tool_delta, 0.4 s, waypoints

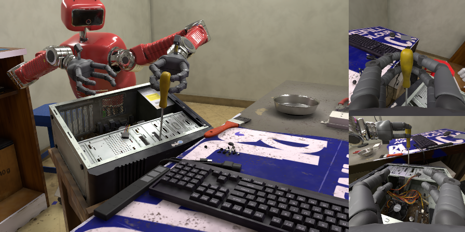R -241 236 1018, 76 31 -57, -63 13 -77, 70, tips 18 -43 146, 18 43 147, -18 43 147, -18 -43 147. L -28 194 827, -20 22 -95, -97 -15 17, 20, tips 18 17 145, 18 -18 145, -18 -17 146, -18 17 146. Camera 1104, -1 33 94, 100 2 0

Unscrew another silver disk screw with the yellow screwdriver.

R499500501500500500501t500499501i500500500m500500500r500500500 L495501503532498500485t499474487i501537479m501538477r502463479
